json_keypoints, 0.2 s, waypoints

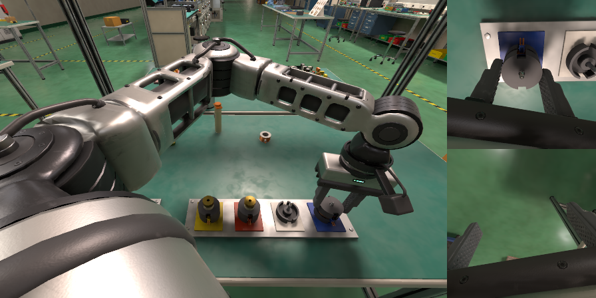R 250 -420 282, 0 1 -100, 20 98 1, 110. L 417 72 54, 0 0 -100, -56 83 0, 48. Base. Head 49 41. Camera 96 63 405, 50 56 -66, 75 -66 0
{"right": {"points": [249.6, -421.2, 401.6, 236.9, -484.1, 281.1, 262.7, -356.7, 282.0]}, "left": {"points": [417.0, 72.2, 174.4, 398.0, 100.2, 54.3, 436.2, 43.9, 54.4]}, "base": [0.0, 0.0, 0.000], "head": [0.849, 0.721]}

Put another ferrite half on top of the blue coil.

{"right": {"points": [249.6, -421.0, 401.7, 237.0, -484.0, 281.2, 262.8, -356.6, 282.1]}, "left": {"points": [417.3, 72.7, 169.3, 399.7, 99.3, 49.3, 435.8, 46.3, 49.4]}, "base": [0.0, 0.1, 0.000]}
